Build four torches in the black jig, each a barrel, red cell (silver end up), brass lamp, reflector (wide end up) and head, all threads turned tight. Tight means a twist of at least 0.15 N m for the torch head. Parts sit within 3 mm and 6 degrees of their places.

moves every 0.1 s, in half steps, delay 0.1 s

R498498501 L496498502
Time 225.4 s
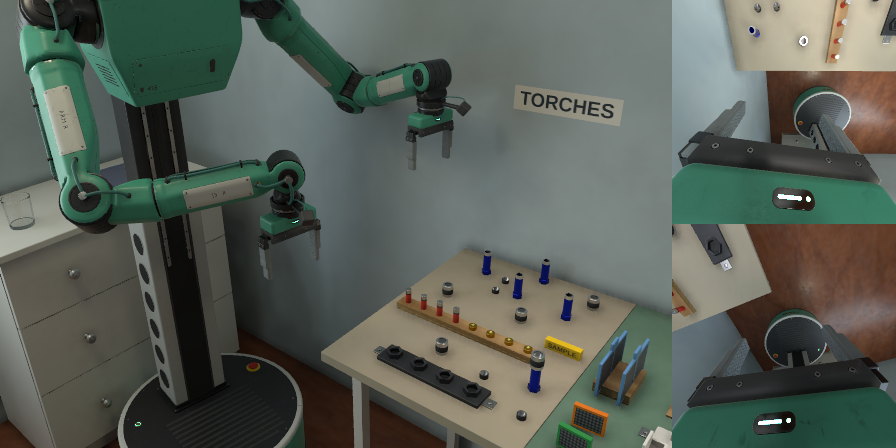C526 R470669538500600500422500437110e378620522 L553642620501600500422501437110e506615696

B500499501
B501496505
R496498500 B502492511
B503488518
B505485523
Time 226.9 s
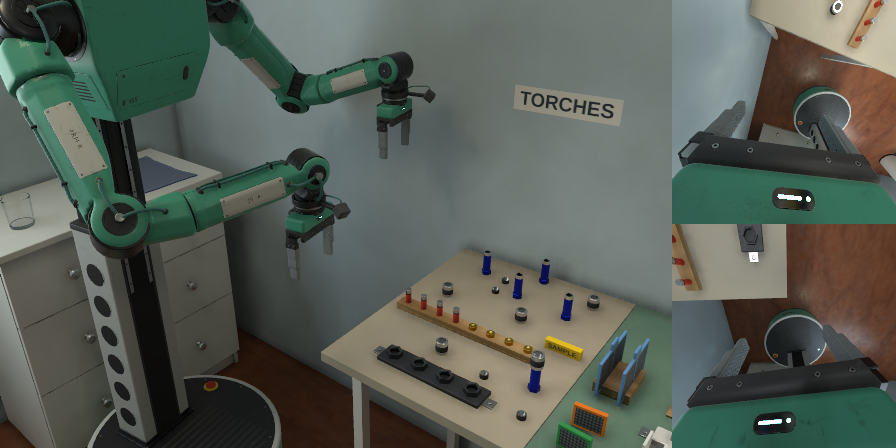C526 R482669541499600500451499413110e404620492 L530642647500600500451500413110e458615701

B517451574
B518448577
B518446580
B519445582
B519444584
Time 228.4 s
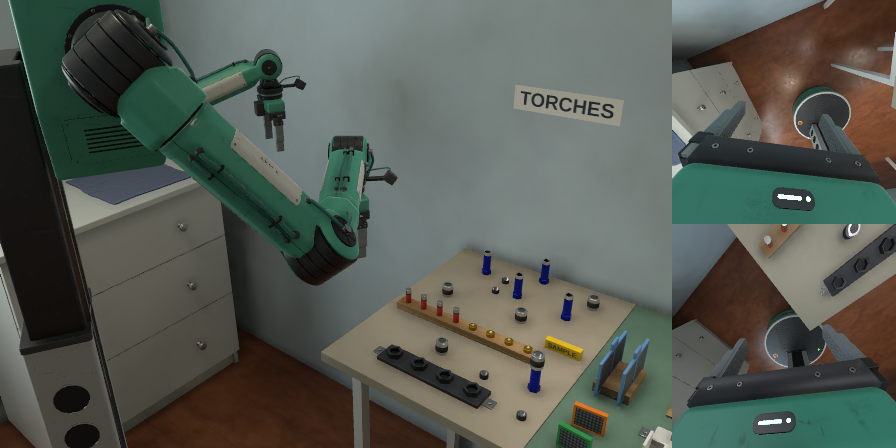C526 R502668563500600499537499407110e488620471 L448642666500600500537500407110e365615647

B519445583
B519446581
B518448578
B517450574
B516453571
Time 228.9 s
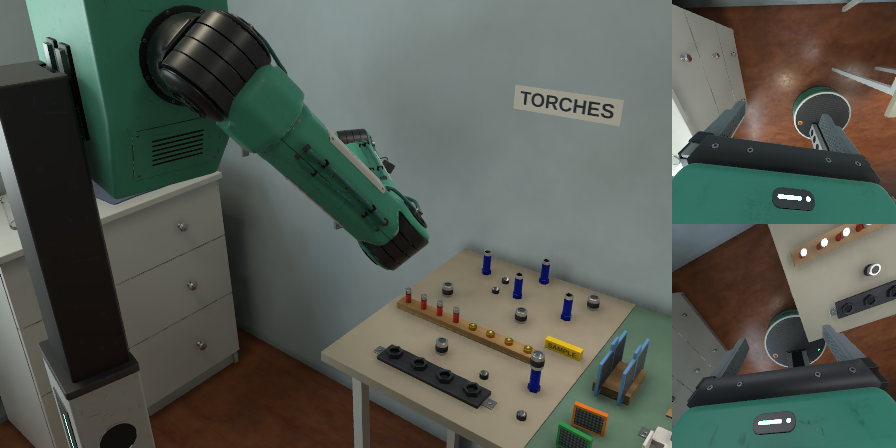C526 R504669573500600499563499422110e518620481 L422642656500600501563500422110e347615613

B515455567
B514457564
B512460559
B511463555
B511467550
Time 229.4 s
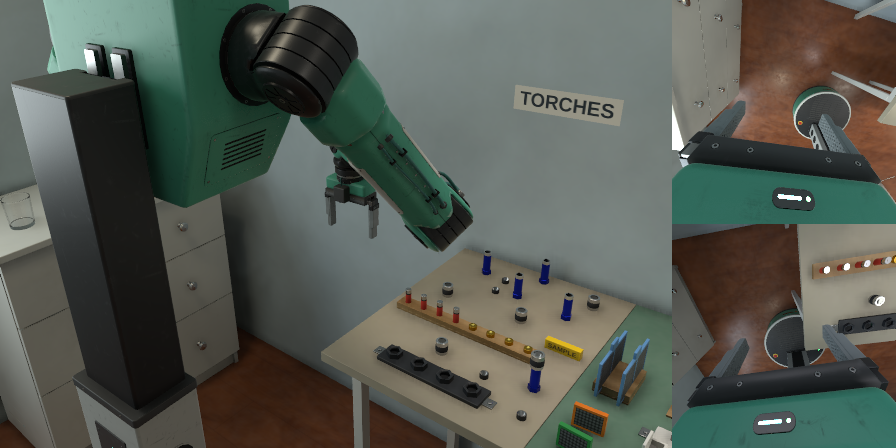C526 R503669581500600499579499439110e539620495 L404642643500600500579500439110e341615582

B510470545
B508473539
B506476534
B506480529
B505484524
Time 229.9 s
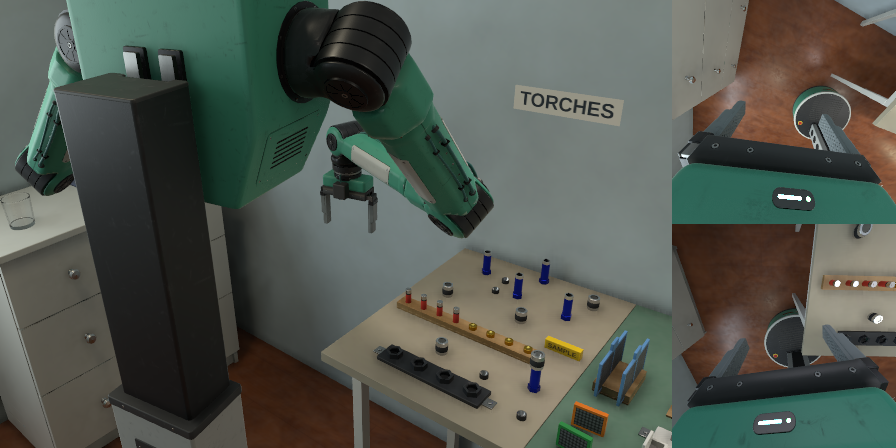C526 R501668586500600499588500452110e551620509 L394642632500600500588500452110e341615559

B504488518
B502492512
B501496506
hold
hold
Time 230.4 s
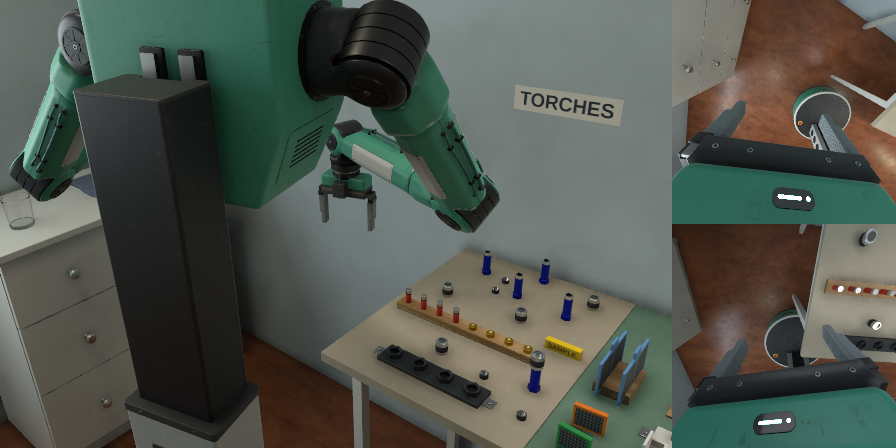C526 R500669587500600499590499456110e554620512 L391642629500600500590500456110e342615554

hold
hold
hold
B505499500
B516497498
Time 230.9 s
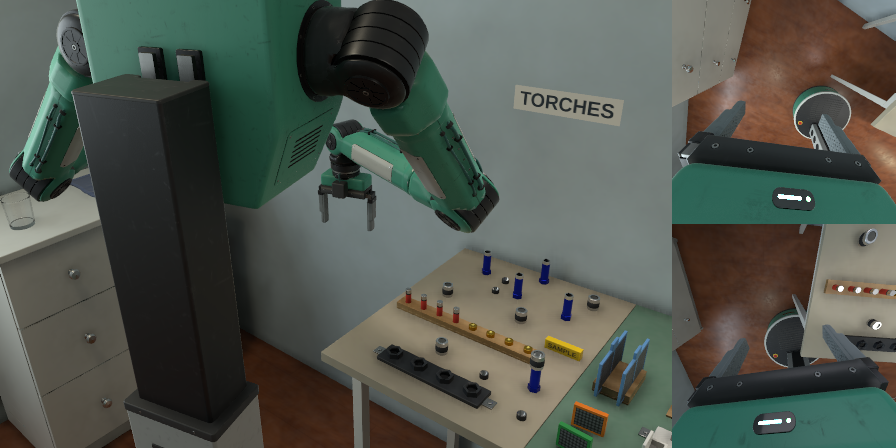C526 R501668588500600500590499456110e554620512 L392642629500600501590500456110e342615555

B528496497
B532495497
B527496497
B515497498
hold
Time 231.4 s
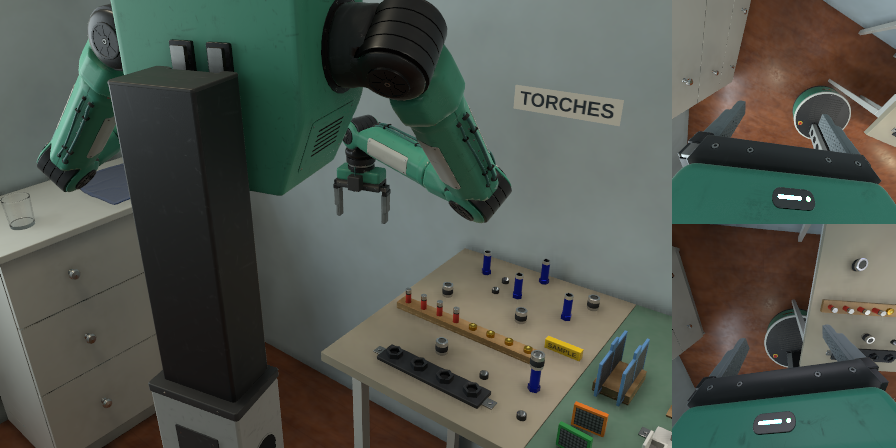C526 R511670600500600499589500455110e562620522 L402643643499600500589501455110e351615567

hold
hold
hold
hold
hold
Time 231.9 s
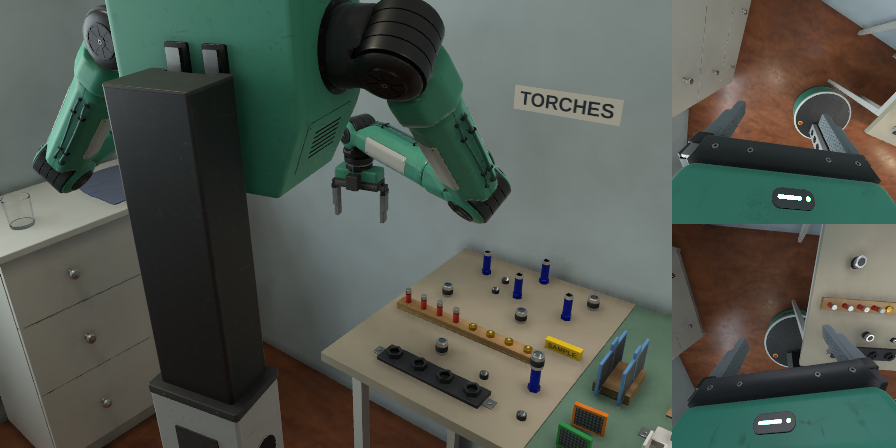C526 R509669597500600499589499455110e562620521 L400642640500600500589500455110e351615566

hold
hold
hold
hold
R521500504500508500460
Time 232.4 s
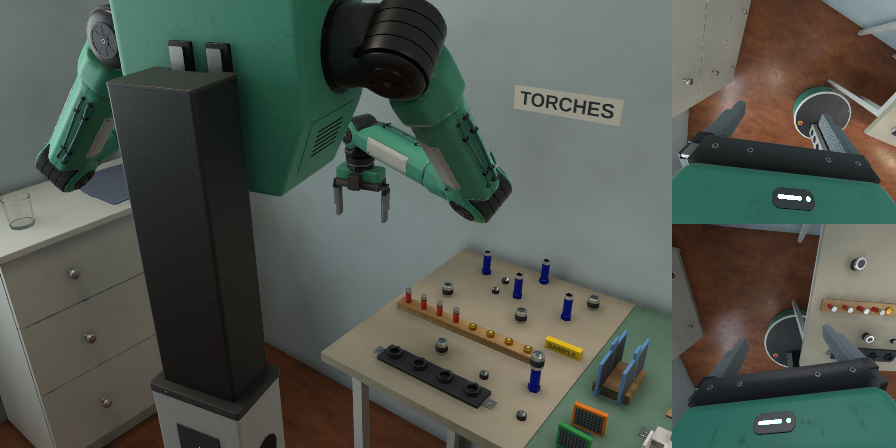C526 R509668597500600500589499455110e562620521 L400642640500600501589500455110e351615566

R543498510501518502460
R571498514503522501460
R590498514502522499460
R603496518500522500500
R605496519500522500500
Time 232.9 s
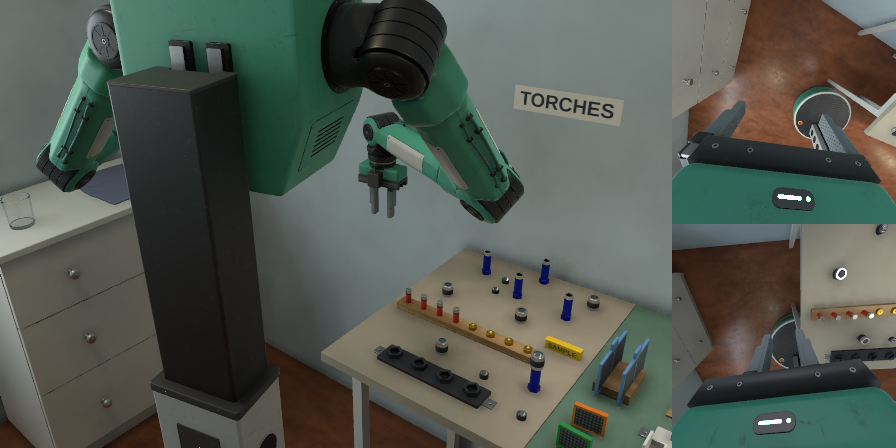C526 R528668602500600500580500439034e569618518 L401642640500600500589501455110e351615566

R606496521500520500500
R606498521500520500500
R606498521500522500500e530476500
R604500520502522499500e528476504
R605500519502522499500e525476507
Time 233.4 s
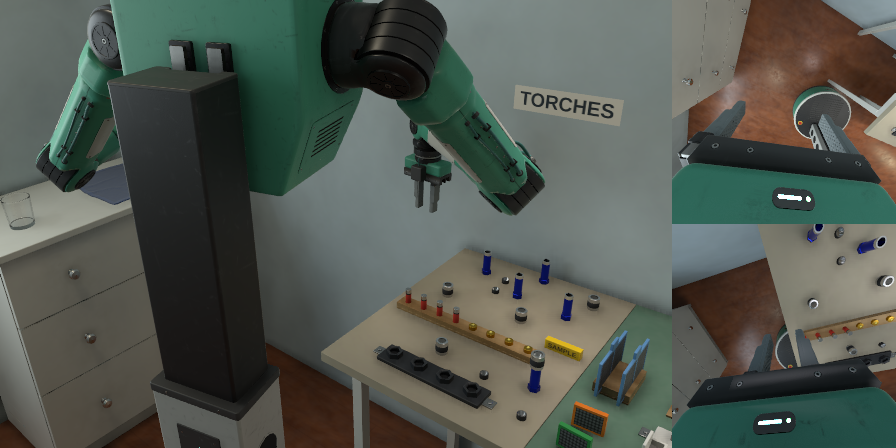C526 R555668608500600500566500425034e577613517 L401642640500600500589500455110e351615566

R605502517500522500500
R606504521500522500500
R602508520502520499500
R596512518502514499500
R586516514
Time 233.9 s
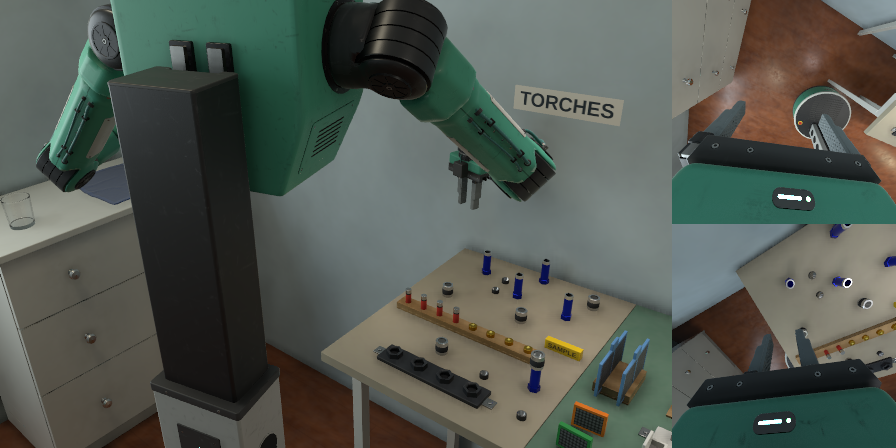C526 R582671613499600500552500415034e580607520 L401642640500600500589500455110e351615566

R563516511499502498500
R539512505
R516504502
R506500498502500499500
hold
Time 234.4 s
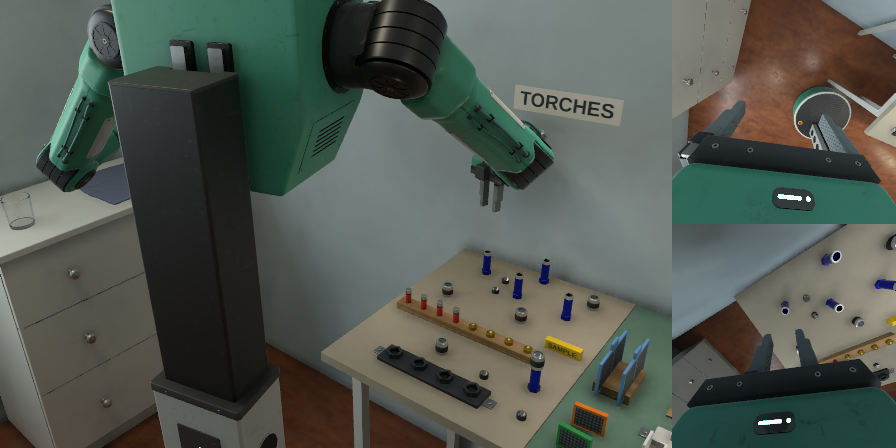C526 R592673616500600500551500414034e580604524 L401642640500600500589500455110e350615566

hold
R499498498
hold
hold
R500496496
hold
